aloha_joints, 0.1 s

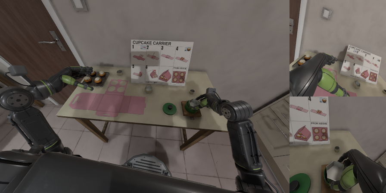R joints 11 29 -5 127 27 -86 57, 465 -221 69, 19 45 -87, 91 -41 -1, 38, tips 15 10 124, 15 81 126, 6 45 63, -10 43 55, -22 42 51. L joints 4 25 46 137 71 -86 50, 388 315 246, 46 -76 -46, -88 -44 -16, 96, tips 15 12 123, 21 -106 124, 4 -106 125, -13 -107 122, -28 -104 102. Torso joints 370. Base. Head 10 51. Camera 96 13 533, 62 11 -78, 17 -99 0
[0.078, 0.443, 0.810, 2.390, 1.247, -1.505, 0.867, 1.00, 0.015, 0.012, 0.123, 0.021, -0.106, 0.124, 0.004, -0.106, 0.125, -0.013, -0.107, 0.122, -0.028, -0.104, 0.102, 0.184, 0.515, -0.079, 2.224, 0.472, -1.493, 0.999, 0.39, 0.015, 0.010, 0.124, 0.015, 0.081, 0.126, 0.006, 0.045, 0.063, -0.010, 0.043, 0.055, -0.022, 0.042, 0.051, 0.370, 0.000, 0.000, 0.000, 0.172, 0.888]

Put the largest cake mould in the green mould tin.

[0.078, 0.443, 0.810, 2.390, 1.247, -1.505, 0.867, 1.00, 0.015, 0.012, 0.123, 0.021, -0.106, 0.124, 0.004, -0.106, 0.125, -0.013, -0.107, 0.122, -0.028, -0.104, 0.102, 0.186, 0.514, -0.081, 2.221, 0.470, -1.492, 0.998, 0.44, 0.015, 0.006, 0.124, 0.015, 0.085, 0.126, 0.006, 0.044, 0.063, -0.010, 0.043, 0.056, -0.021, 0.041, 0.051, 0.370, 0.000, 0.000, 0.000, 0.172, 0.888]
